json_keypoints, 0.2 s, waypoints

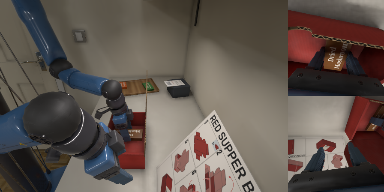R 577 -265 172, 33 32 -89, -40 90 17, 64. L 534 -2 20, 21 1 -98, -7 100 0, 56. Base. Camera 657 -509 518, -9 86 -51, 100 10 -1
{"right": {"points": [538.0, -302.7, 279.4, 594.1, -302.8, 165.2, 560.2, -226.8, 179.7]}, "left": {"points": [508.6, -3.3, 137.5, 531.8, 36.0, 20.2, 536.9, -40.1, 20.5]}, "base": [0.0, 0.0, 0.000]}

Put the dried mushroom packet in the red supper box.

{"right": {"points": [538.2, -302.8, 279.3, 594.2, -302.9, 165.1, 560.4, -226.9, 179.6]}, "left": {"points": [508.7, -3.5, 137.3, 531.6, 43.0, 20.0, 537.5, -47.1, 20.2]}, "base": [0.0, 0.1, 0.000]}
